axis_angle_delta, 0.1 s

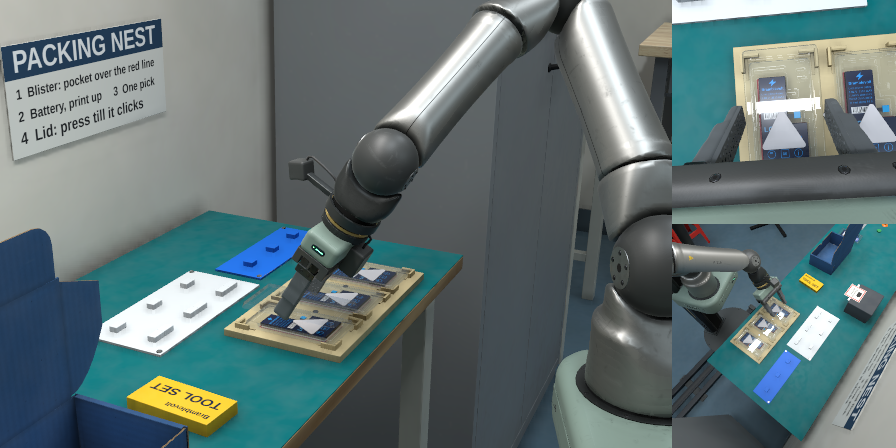R 469 -53 52, 47 -17 -86, -33 -94 1, 72. Camera 319 985 527, 9 -94 -34, -99 -10 1

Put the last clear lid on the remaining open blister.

position: 0.0 0.2 -0.6; rotation: 0.97 0.11 0.21 0.2; gripper: 6.9
